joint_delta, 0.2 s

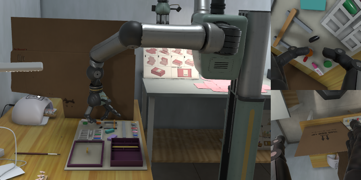R joints 10 135 42 138 -72 65 75, 279 -251 433, 0 0 -100, 0 100 0, 126, tips 0 -75 145, 23 74 147, 0 74 147, -23 74 147. L joints 95 15 -117 79 -64 14 15, 567 81 38, -6 -4 -100, 77 64 -8, 23, tips 0 21 129, 23 -101 131, 0 -19 131, -23 -103 129. Torso joints 681. Base. Camera 385 1426 565, 1 -96 -27, -100 -2 3

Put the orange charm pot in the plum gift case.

L508450478463509536370499t500499500i500497497m500500500r500500500 B500500500
